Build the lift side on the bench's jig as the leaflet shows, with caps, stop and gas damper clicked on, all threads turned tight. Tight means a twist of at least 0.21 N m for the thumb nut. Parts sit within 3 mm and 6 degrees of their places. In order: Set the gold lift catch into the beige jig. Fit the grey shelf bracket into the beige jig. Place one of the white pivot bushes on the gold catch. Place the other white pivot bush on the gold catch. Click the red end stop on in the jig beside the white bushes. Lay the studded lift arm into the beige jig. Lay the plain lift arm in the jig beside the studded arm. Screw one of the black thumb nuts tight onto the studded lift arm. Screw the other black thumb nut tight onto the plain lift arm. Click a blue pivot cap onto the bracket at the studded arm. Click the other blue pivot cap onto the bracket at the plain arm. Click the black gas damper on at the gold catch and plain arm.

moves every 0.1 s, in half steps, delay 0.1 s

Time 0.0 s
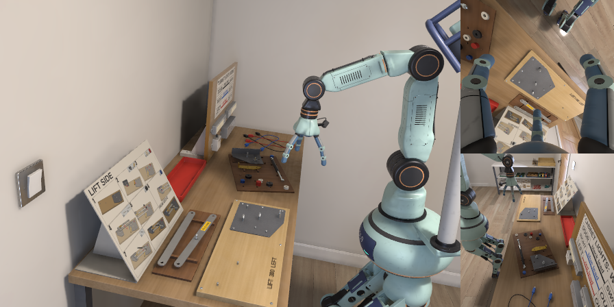C522 R577635583500600500503500400142t500418647i571541647m429541647e657542572

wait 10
B505500495
B517498483
B532496468
B545493455
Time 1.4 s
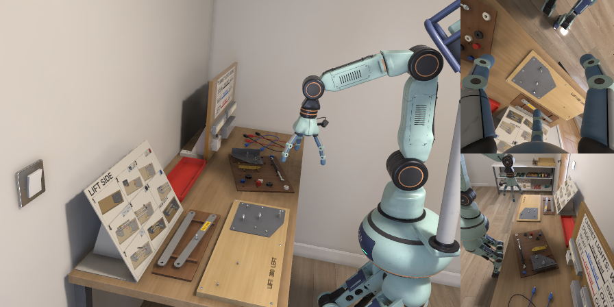C522 R576634585499600500501500400142t500418647i571541647m429541647e655542572

B552492448
B553492447
B547493453
B536495464
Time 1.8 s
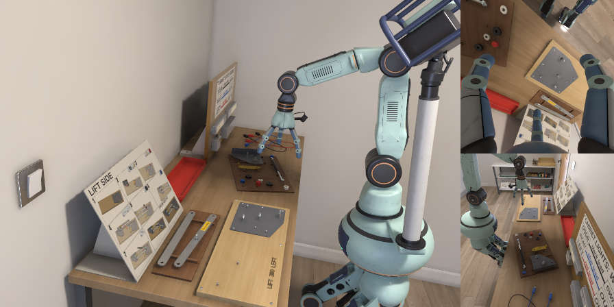C522 R556635601500600500487500401142t500418647i571541647m429541647e634542577

B521498479
hold
hold
hold
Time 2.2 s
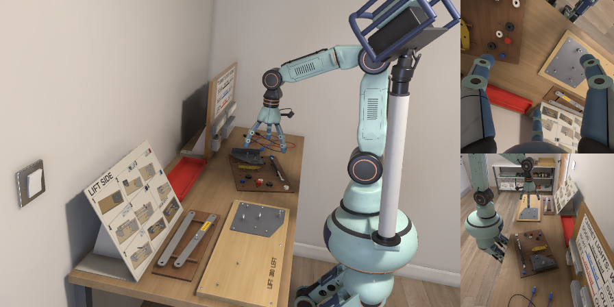C522 R547635610500600499479500402142t500418647i571541647m429541647e623542580

hold
hold
hold
hold
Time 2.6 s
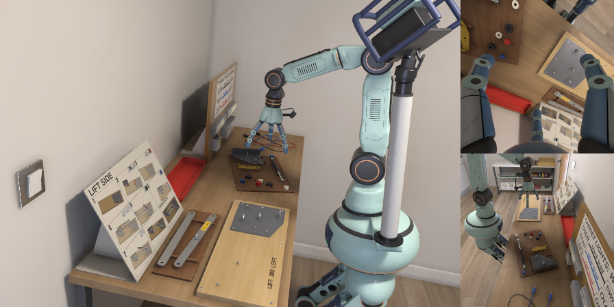C522 R548635609500600500480500402142t500418647i571541647m429541647e624542580

R500504508500510500500t500504500i496498500m504498500
R498510518500524498500t500512500i490494500m510494500
R496518530500542498500i490494500m510494500
R496524540500558498500t500510499i491495499m509495499
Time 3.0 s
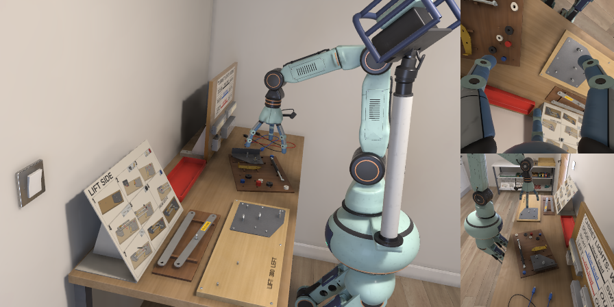C522 R548636611500600500472500404137t500423647i566538647m434538647e623542580

R497526546501566496500t500506500i491495500m509495500
R496528550503570496500t500505500i490495500m510495500
R496530552503572496500t500505500i490494500m510494500
R498530553503572496500t500507500i490494500m510494500
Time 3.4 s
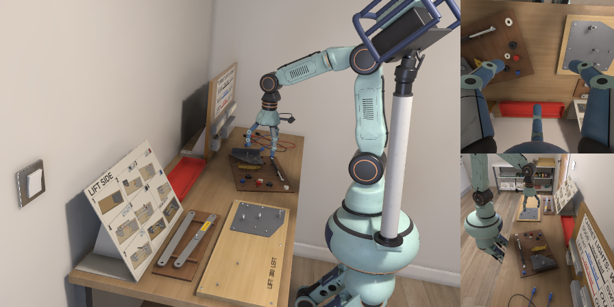C522 R547640619503600499436501423114t500434647i556532647m445532647e616543584

R498530553505572497500t500508500i490494500m510494500
R496528550505572497500t500508500i490494499m510494499
R496528550505572497500t500508500i490494495m510494495
R496530552507572497500t500508500i490494491m510494491
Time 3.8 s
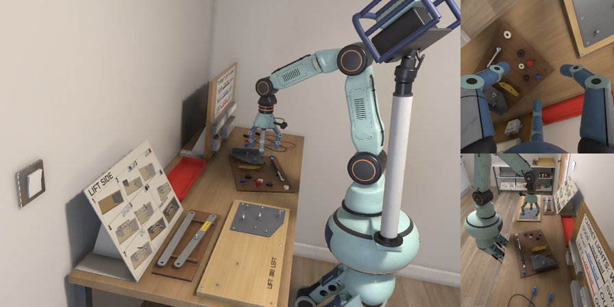C522 R546648632505600499403505474086t500443647i542524647m458524647e608546590

R496530550507572497500t500509500i489494487m511494487
R498530551507572497500t500511496i496498494m504498494
R498530553507572497500t500512492i496498495m504498495
R498530553507572497500t500512489
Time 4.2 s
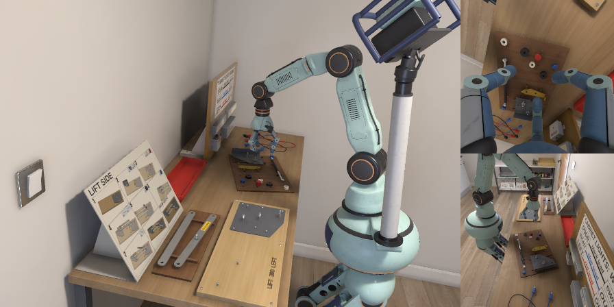C522 R546654643508600500404507528059t500455646i529517635m471517635e601550597

R496528552507572497500t500511491i497498498m503498498
R496528550509572496500t500514497i487492493m513492493
R496530550509572496500t500499500i500500499m500500499
R496530550509572498500t500499498i500500499m500500499
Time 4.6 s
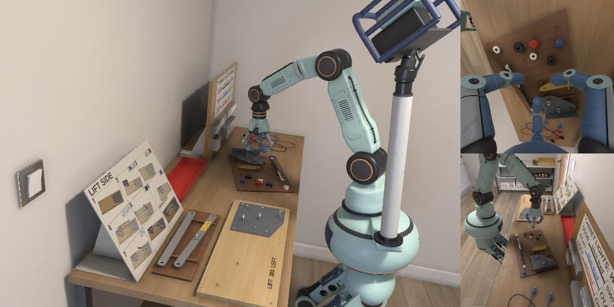C522 R545660654511599499434507574042t500471635i525514632m475514632e595555605

R496530550511572498500t500496497i506504503m494504503
R498528551511570498500
R498528551511572496500
R496530552511572496500
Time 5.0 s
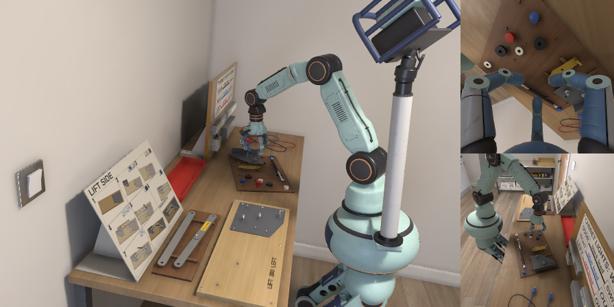C522 R544667665513599500481503598045t500469633i526515632m474515632e589561613

R496532552511570498500
R497532548511566498500
R499532536509552498500
R499534524506536499500
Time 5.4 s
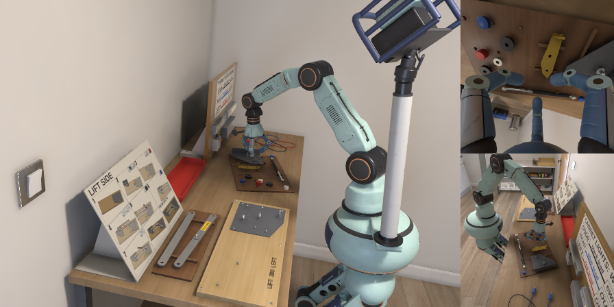C522 R543674676515599499533496594046t500468633i527516633m473516633e585569621

R499536514506520499500
R499538504
R500538500
R500536500500500500500
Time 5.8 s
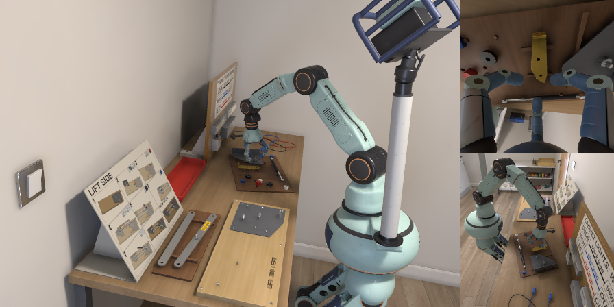C522 R543681680516599500550492586047t500468633i527516633m473516633e582574625

R500528500
R500516500
R500508500
R500504500
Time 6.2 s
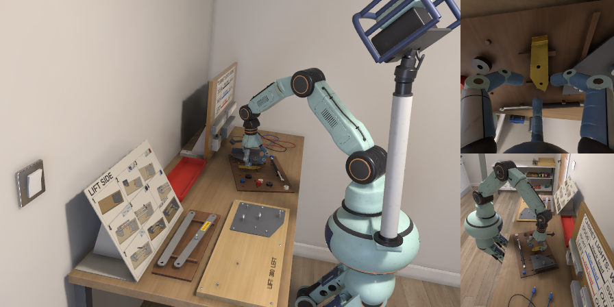C522 R543687680516599500550492586047t500468633i527516633m473516633e581576627

hold
hold
hold
R498500500
R495502503
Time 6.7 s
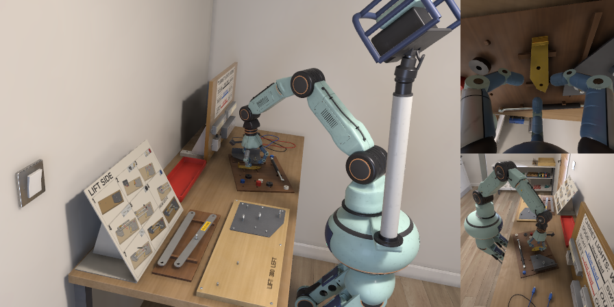C522 R543688680516599500550492586047t500468633i527516633m473516633e581577627

R495504505
R495504505500498500500
R495504503
R498506502
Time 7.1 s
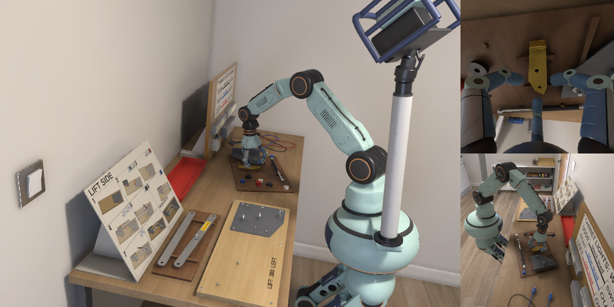C522 R542689681516599500549492587047t500468633i527516633m473516633e580578627

R500510502
R500510500
R500510500
R500510500
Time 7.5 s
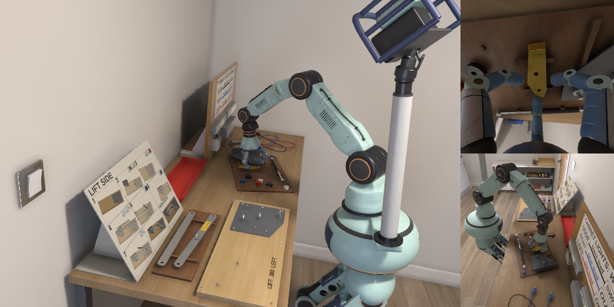C522 R542690681516599500549492587047t500468633i527516633m473516633e579579628

R500510500
R500510500
R500510500
R500508500
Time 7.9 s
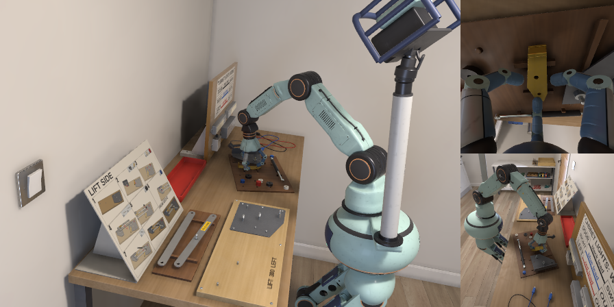C522 R542692681516599500549492587047t500468633i527516633m473516633e579580628

R500506500
R500506500
R500506500
R500500500
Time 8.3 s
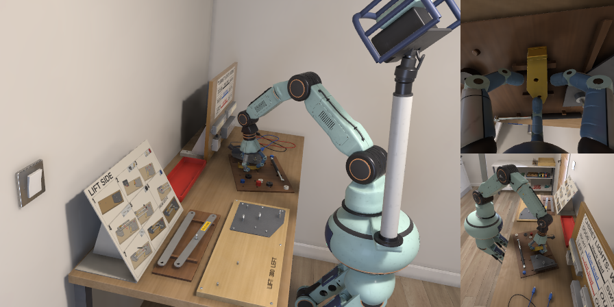C522 R542694681516599500549492587047t500468633i527516633m473516632e579581629

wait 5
Rt500503500i497498500m503498500
Rt500511500i490494500m510494500
hold
Rt500506500i495497500m504497500
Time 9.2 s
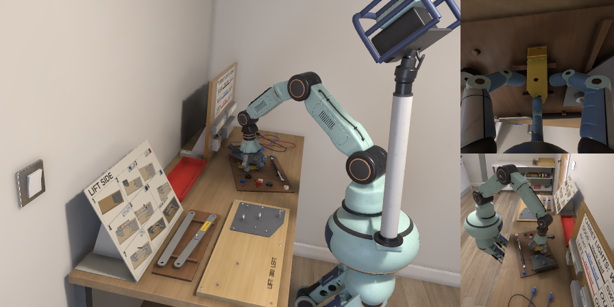C522 R542694681516599500549492587040t500472633i524514633m476514633e579581629

Rt500500499m501499500
Rt500502498i496496497m501499499
Rt500504497i493494495m504498498
Rt500505497m504498497
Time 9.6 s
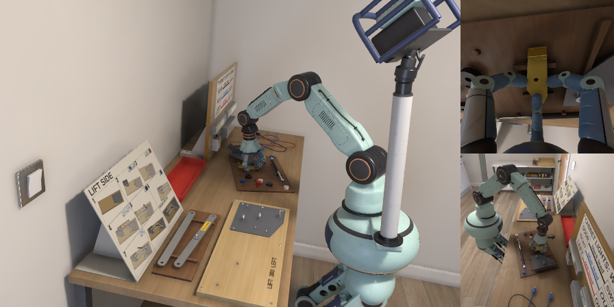C522 R542694681516599500549492587031t500475633i520513633m481511632e579581629

Ri493494496m505497497
Rt500505498m503498499
Rt500504498i495494497m501499500
Rt500503499i496494498m499501501
hold
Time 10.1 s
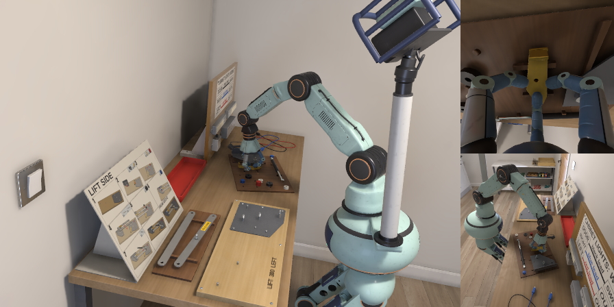C522 R542694681516599500549492587026t500476632i519513633m486508630e579581629

hold
R500494500
R500486500
R500470500
R500456498
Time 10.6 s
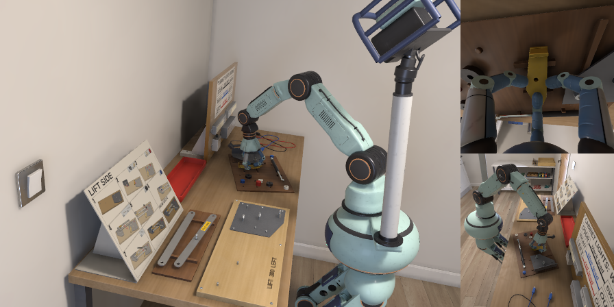C522 R542692681516599500549492587027t500476633i519512633m485509630e579580628

R500448490500496502500
R500446480498488502500
R500448459498478502500
R500456437495468503500t500504498i497494497
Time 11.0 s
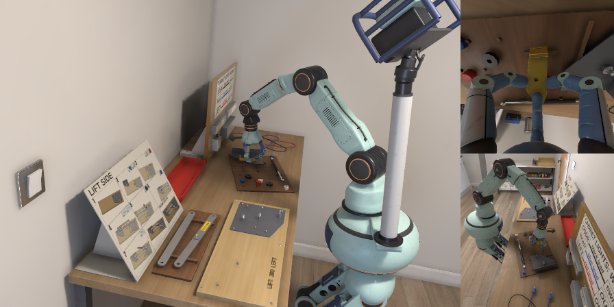C522 R542681678515599500543493590027t500476633i519512633m485509630e582574624

R502468417495458505500
R501482404495450505500
R502492396495446505500
R501498394495444505500
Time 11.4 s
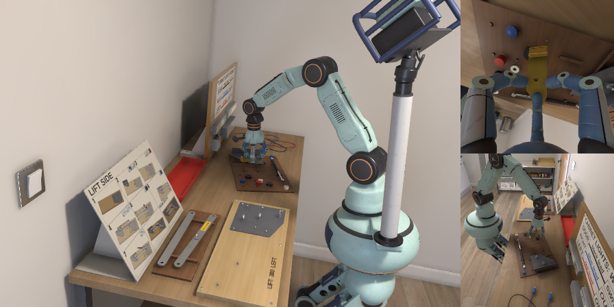C522 R542675659511599502512496599027t500476633i519512633m485509630e587563613

R501500392495442505500
R501500392495442503500
R503498393495444503500
R503498393497444505500
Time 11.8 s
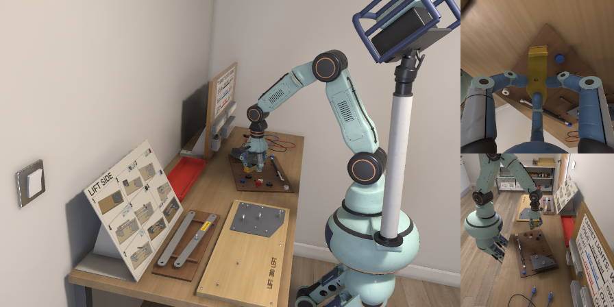C522 R543675639507600504474498596027t500476633i519512633m485509630e592555600

R501500392497444505500
R501500392499442504500
R501498392500442502500
R501498392500444502500
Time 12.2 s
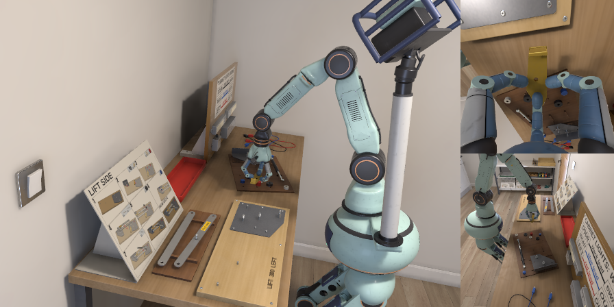C522 R543675613501600506432497573027t500476633i519512633m485509630e598550590

R501500392499442504500
R501500392501444504500
R501500392502444502500
R501500392502442502500
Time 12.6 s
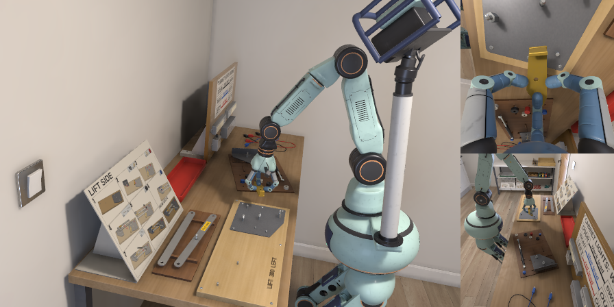C522 R544675589496600507408494538027t500476633i519512633m485509630e602547582

R501500392504442503500
R501500392504444501500
R501502392504444501500
R500508398506446501500
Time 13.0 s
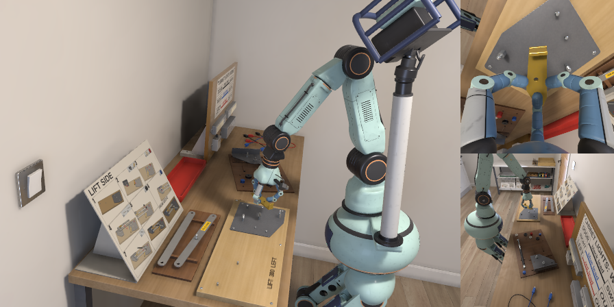C522 R544675569492599508400492501027t500476633i519512633m485509630e603547577

R499516410506454501500
R501526425504462501500
R500532447502472500500
R500536469500484500500
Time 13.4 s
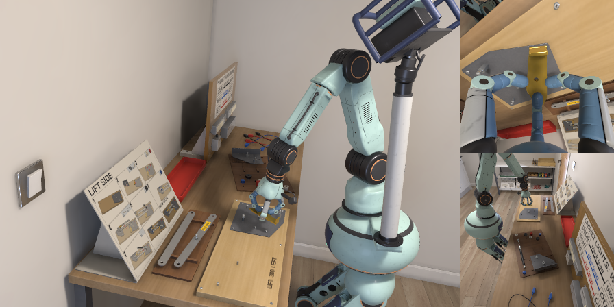C522 R544679548488599510407492463027t500476633i519512633m485509630e599549570

R498538487498492500500
R498536498
R500526500
R502518500
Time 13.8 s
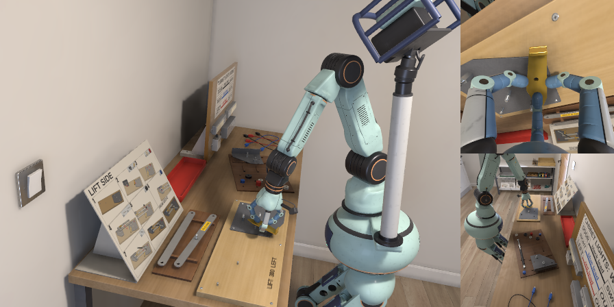C522 R544687545488599509410493458027t500476633i519512633m485509630e593552565

R500508500
hold
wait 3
R502500500
R502502502497498495500
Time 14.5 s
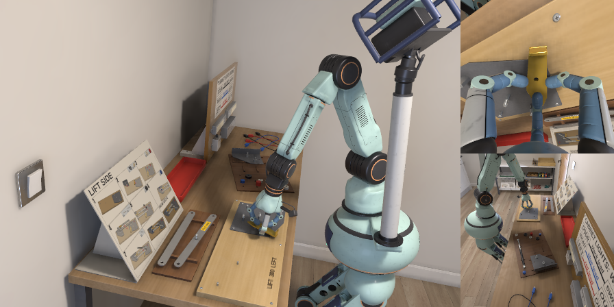C522 R544689545487599509409492458027t500476633i519512633m485509630e591553565

R504502503495498493500
R504502503495498493500
R504504503495496493500
R502508502
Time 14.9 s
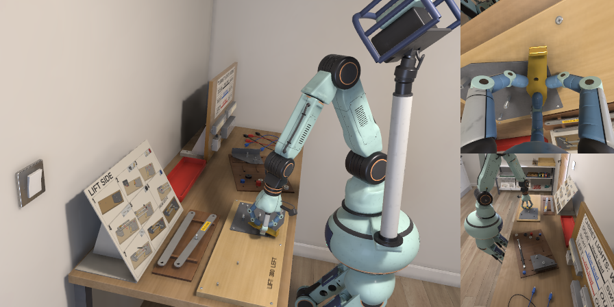C522 R545689546491599507410494457027t500476633i519512633m485509630e590554565

R500508500
R500508500
R500508500
R500510500
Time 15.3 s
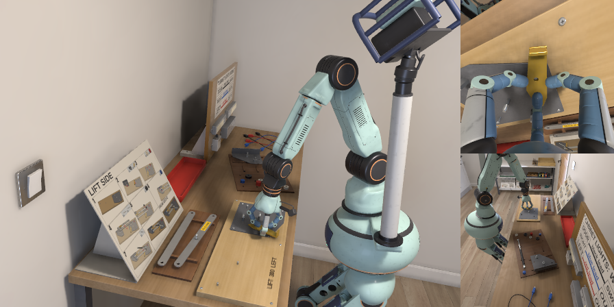C522 R545691546493600505410496456027t500476633i519512633m485509630e589554565

R500508500
hold
R500500500
hold
hold
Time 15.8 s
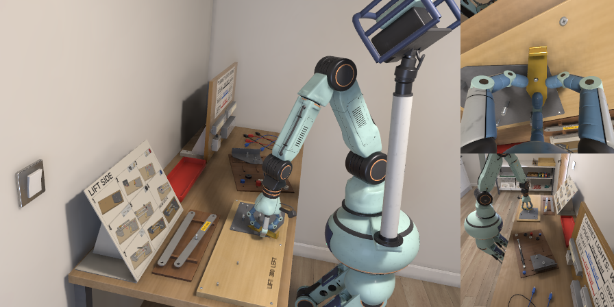C522 R545692546493600505410496456027t500476633i519512633m485509630e588555565

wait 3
Rt500502499i498496498
Rt500501500i500499500
Rt500498500i502501500m498501500
Rt500496500i503502500m496502500
Rt500492501i507504500m491505501
Rt500492501i508504500m490506502
Rt500495500i505502500m490506503
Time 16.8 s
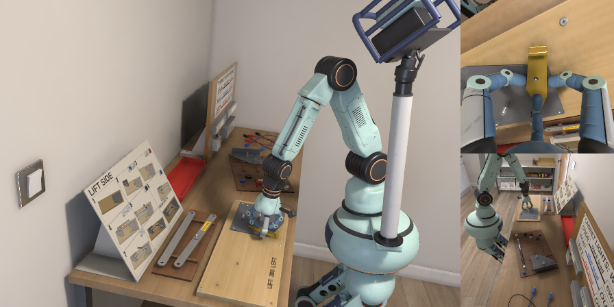C522 R545692546493600505410496456037t500470633i524515633m481511629e588555565

Rt500497500m491506504
R500500500t500499499m491505504
R500494500t500502499i499499500m492505504
R500482502m493504504
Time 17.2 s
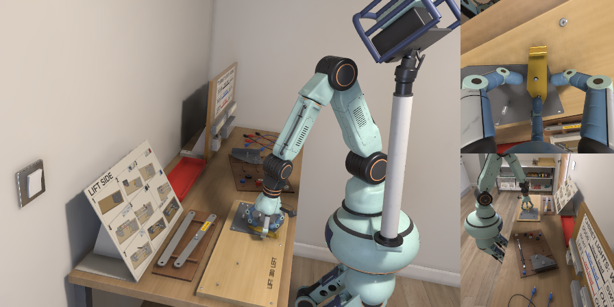C522 R545692546493600505410496456046t500466633i527516633m475514631e588555565

R500468502t500503500
R500456500m502499499
R500452498m504497498
R500458500m505497499
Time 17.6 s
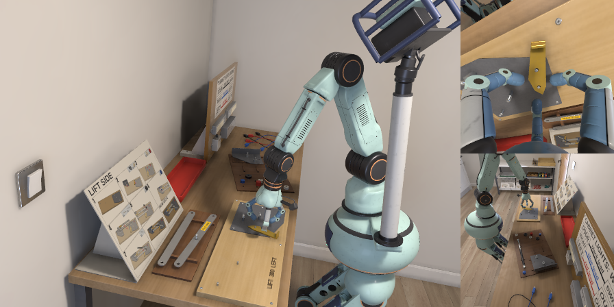C522 R545684546493600505410496456048t500469633i526515633m470518634e593552567

R500470500
R498482500m502499500
R498492500
hold
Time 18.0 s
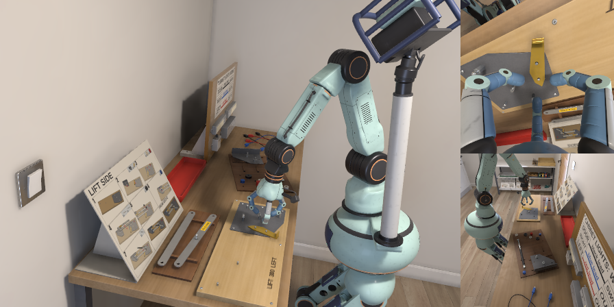C522 R545679546493600505410496456045t500470633i526515633m474515633e598549569

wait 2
Rt500496504i504502504m496502504
Rt500484511i516509512m484509512
Rt500466515i532519515m468519515
Rt500456509i537522509m463522509
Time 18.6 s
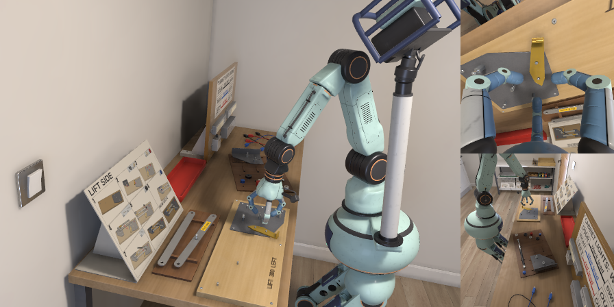C522 R545678546493600505410496456056t500464638i531518638m469518638e598549569

Rt500466502i525515502m475515502
Rt500481498i516509498m485509498
hold
Ri504502499m496502499
